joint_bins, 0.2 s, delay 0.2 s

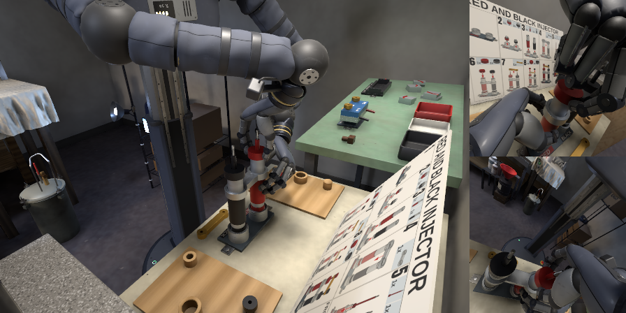R joints 72 -3 -93 60 105 -101 -126, 428 45 195, 0 0 -100, -98 -18 0, 35, tips 15 22 124, 24 72 126, 6 73 125, -10 40 65, -21 40 58. L joints 9 42 -56 104 -6 -14 108, 427 48 106, 7 -82 -57, -100 -8 0, 31, tips 15 -24 124, 24 -69 126, 6 -70 125, -10 -41 65, -21 -39 59. Torso joints 838. Base. Camera 883 -253 475, -78 41 -47, 49 87 -6

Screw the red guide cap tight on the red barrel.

121 159 134 166 120 181 208 51 127 124 131 128 130 129 128 129 129 128 128 127 128 128 127 128 128 128 128 128 128 128 39 128 128 128 128 129 128 128 129 128 128 128 127 128 128 127 127 128 128 128
